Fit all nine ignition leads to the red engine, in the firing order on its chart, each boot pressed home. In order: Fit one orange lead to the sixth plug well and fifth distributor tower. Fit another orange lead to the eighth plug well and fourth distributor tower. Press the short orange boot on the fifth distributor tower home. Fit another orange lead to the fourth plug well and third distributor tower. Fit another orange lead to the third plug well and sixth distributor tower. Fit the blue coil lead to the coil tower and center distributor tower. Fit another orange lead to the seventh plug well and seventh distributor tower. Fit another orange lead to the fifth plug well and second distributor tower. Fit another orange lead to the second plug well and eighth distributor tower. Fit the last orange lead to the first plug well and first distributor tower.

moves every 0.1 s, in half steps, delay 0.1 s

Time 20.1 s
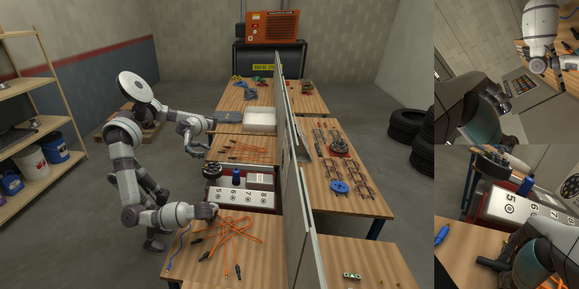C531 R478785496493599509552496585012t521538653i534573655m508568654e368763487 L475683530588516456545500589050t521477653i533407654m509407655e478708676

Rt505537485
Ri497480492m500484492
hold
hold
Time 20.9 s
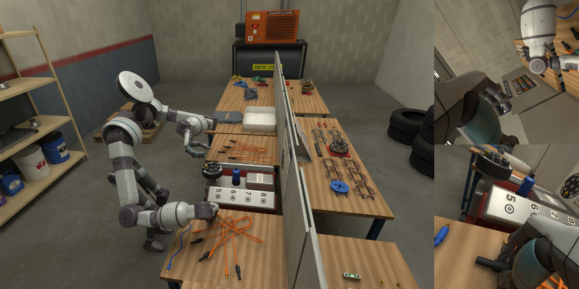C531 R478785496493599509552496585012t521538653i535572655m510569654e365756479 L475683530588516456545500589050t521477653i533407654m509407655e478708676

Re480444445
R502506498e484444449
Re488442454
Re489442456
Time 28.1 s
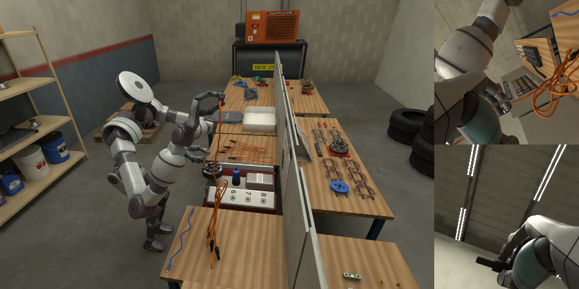C531 R499588499596474505474403498012t521538653i534572655m510568654e395721467 L474683513588516456544500590050t521477653i533407654m509407655e478708659

R499384524e531392475 L484498391
R501386522e531392481 L484500391
R501388520e526396487 L484500395e481484405
R501402518e522408493 L485498409e490456428
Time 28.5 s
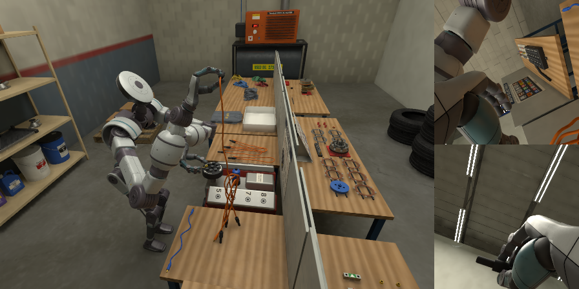C531 R500564503596474505474403498012t521538653i534572655m510568654e402699464 L471683491589516456544500590050t521477653i533407654m509407655e474706637

R499424516e516430497 L488498430e500434450
R500458512e508462498 L495498462e503450476
Re502488500 Le504480496
hold
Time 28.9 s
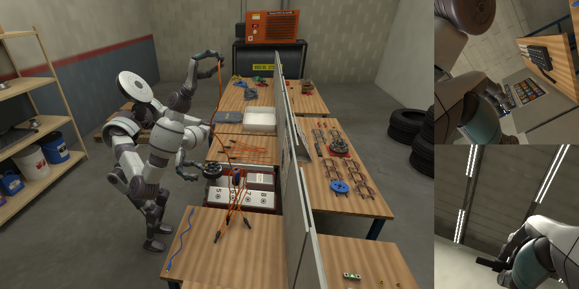C531 R499554505597474505474403498012t521538653i534572655m510568654e404689463 L470683481589516456544500590050t521477653i533407654m509407655e474696630

hold
hold
hold
L498500500
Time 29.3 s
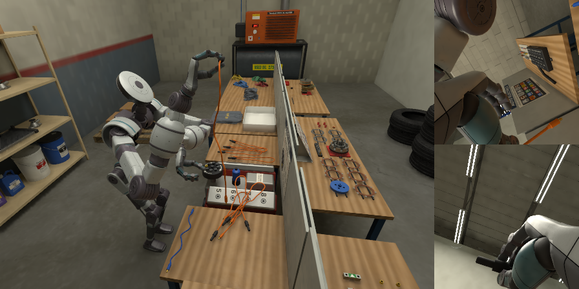C531 R500554505596474505474403498012t521538653i534572655m510568654e404689463 L470683481588516456545500589050t521477653i533407654m509407655e474696630

hold
hold
hold
hold
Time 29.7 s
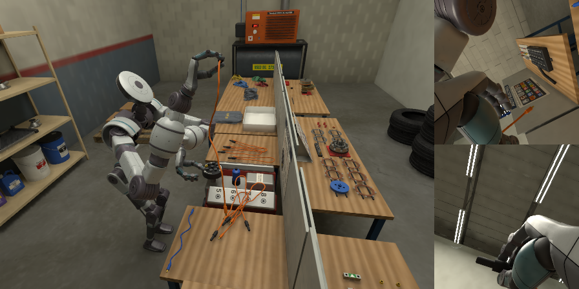C531 R500554505596474505474403498012t521538653i534572655m510568654e404689463 L470683481588516456545500589050t521477653i533407654m509407655e474696630

hold
hold
hold
hold
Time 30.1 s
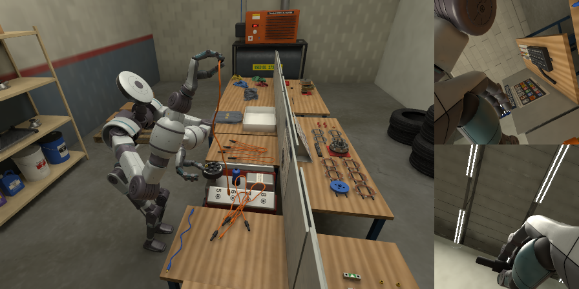C531 R500554505596474505474403498012t521538653i534572655m510568654e404689463 L470683481588516456545500589050t521477653i533407654m509407655e474696630

hold
hold
hold
hold
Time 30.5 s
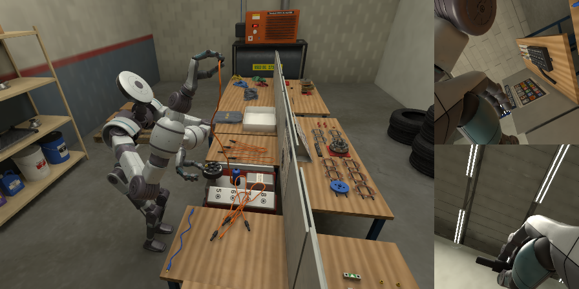C531 R500554505596474505474403498012t521538653i534572655m510568654e404689463 L470683481588516456545500589050t521477653i533407654m509407655e474696630

hold
hold
hold
hold
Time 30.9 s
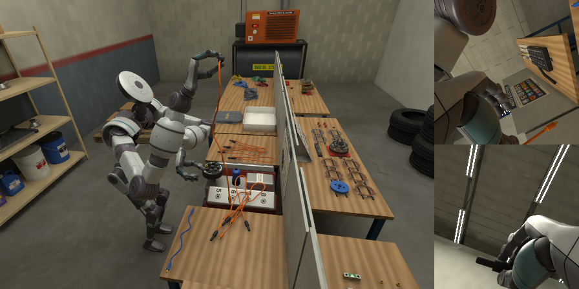C531 R500554505596474505474403498012t521538653i534572655m510568654e404689463 L470683481588516456545500589050t521477653i533407654m509407655e474696630

hold
hold
hold
hold
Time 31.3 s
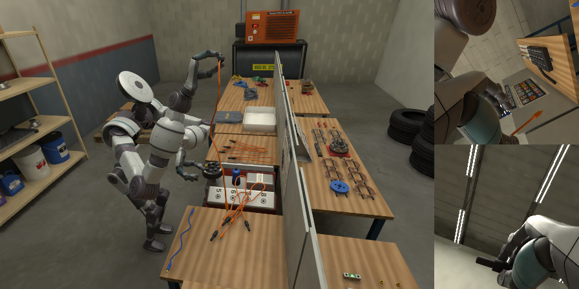C531 R500554505596474505474403498012t521538653i534572655m510568654e404689463 L470683481588516456545500589050t521477653i533407654m509407655e474696630

hold
hold
hold
hold
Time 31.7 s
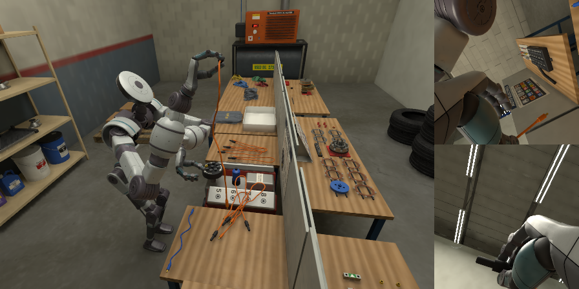C531 R500554505596474505474403498012t521538653i534572655m510568654e404689463 L470683481588516456545500589050t521477653i533407654m509407655e474696630

hold
hold
hold
hold
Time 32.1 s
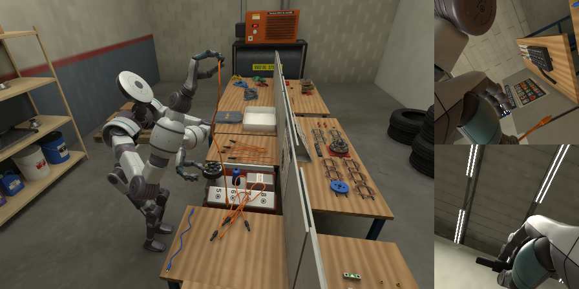C531 R500554505596474505474403498012t521538653i534572655m510568654e404689463 L470683481588516456545500589050t521477653i533407654m509407655e474696630

hold
hold
hold
hold
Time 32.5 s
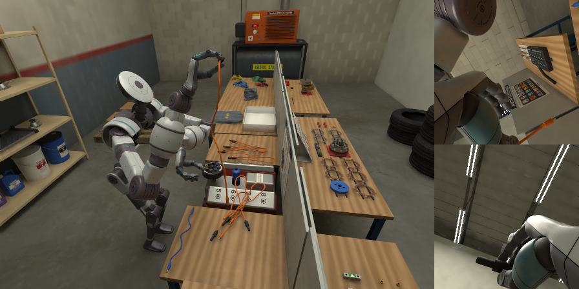C531 R500554505596474505474403498012t521538653i534572655m510568654e404689463 L470683481588516456545500589050t521477653i533407654m509407655e474696630

hold
hold
hold
hold
